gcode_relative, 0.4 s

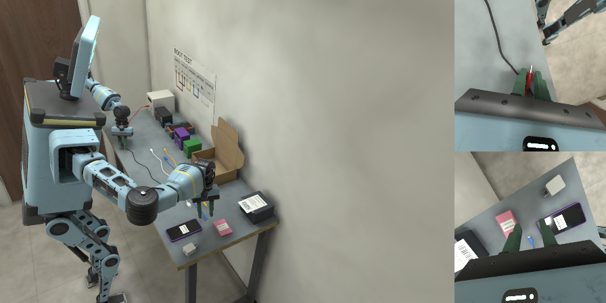R 421 -501 966, -7 -26 -96, -96 27 0, 36. L 294 264 865, -17 -29 -94, -86 51 0, 17. Base. Camera -29 -1261 1907, 47 67 -57, 85 -53 7

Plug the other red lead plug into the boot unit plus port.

T2 G91 G1 X3.1 Y5.3 Z1.4 A0.0 B0.0 C0.0 S17.2
